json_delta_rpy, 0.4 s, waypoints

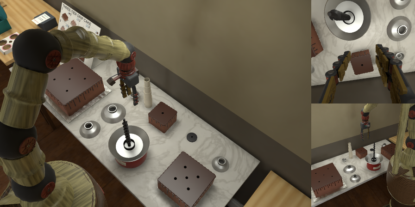R 527 194 367, 0 1 -100, -1 100 1, 56. Base. Camera 145 -493 1356, 36 48 -80, 78 -62 -2

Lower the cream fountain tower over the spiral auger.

{"arm": {"position": {"x": 116.2, "y": 84.7, "z": -49.9}, "rotation": {"roll": 0.3, "pitch": -0.4, "yaw": -0.5}}, "base": {"forward": 0.0, "left": -0.2, "turn_left": 0.0}}
